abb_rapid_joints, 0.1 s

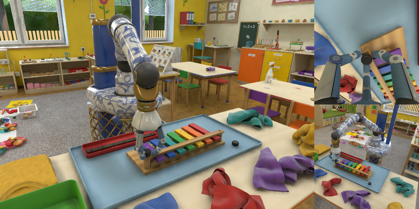R joints 41 52 22 71 -20 61 -131, 565 -283 82, 0 -1 -100, -41 91 -1, 33, tips 0 -25 147, 21 12 147, -21 12 147. Torso joints 464. Base. Camera 1041 -669 466, -70 63 -34, 67 74 1
MoveAbsJ [41.4,52.0,22.0,70.6,-20.1,61.0,-131.5], vmax, fine, tool0;
g_MoveTo 33.2;
Set_thumb [0.0,-24.7,146.6];
Set_index [21.4,12.5,146.7];
Set_middle [-21.1,11.9,146.6];
Set_torso [464.0];
Set_base [0.0,0.0,0.0];

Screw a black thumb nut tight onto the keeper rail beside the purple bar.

MoveAbsJ [41.4,52.0,22.0,70.6,-20.0,61.0,-131.4], vmax, fine, tool0;
g_MoveTo 27.1;
Set_thumb [0.0,-20.7,146.6];
Set_index [17.9,10.0,146.7];
Set_middle [-18.1,10.4,146.5];
Set_base [-0.1,-0.1,0.0];
